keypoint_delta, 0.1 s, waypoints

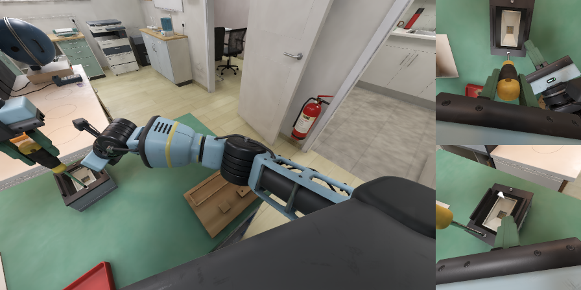R -405 381 282, -77 63 8, 11 1 99, 0. L -412 263 215, 0 100 -1, 77 1 63, 33. Base. Head -18 47. Camera 499, 0 73 69, 100 0 0

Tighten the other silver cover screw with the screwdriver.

R500500500500500495501500504 L500500502468500485535500515 B500500500 E501500
